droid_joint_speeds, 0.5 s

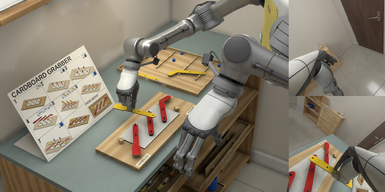R joints 31 42 -47 102 66 -57 -23, 573 -147 103, -5 1 -100, 34 94 -1, 0, tips 17 41 133, 18 62 134, 7 49 68, -11 47 61. L joints 120 137 -102 137 -108 91 -111, 325 507 479, 0 -1 -100, -64 -76 1, 104, tips 9 10 133, 25 -112 135, 6 -113 135, -11 -113 131. Torso joints 913. Base. Camera 345 1254 1159, 10 -81 -58, -99 -10 -4

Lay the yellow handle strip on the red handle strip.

[0.30, -0.21, -0.15, -0.30, 0.43, -0.24, -0.68, 1.00, 0.000, 0.000, 0.000, 0.000, 0.000, 0.000, 0.000, 0.000, 0.000, 0.000, 0.000, 0.000, 0.00, 0.00, 0.00, 0.00, 0.00, 0.00, 0.00, 0.00, 0.000, 0.000, 0.000, 0.000, 0.000, 0.000, 0.000, 0.000, 0.000, 0.000, 0.000, 0.000, 0.000, 0.000, 0.000, 0.000]
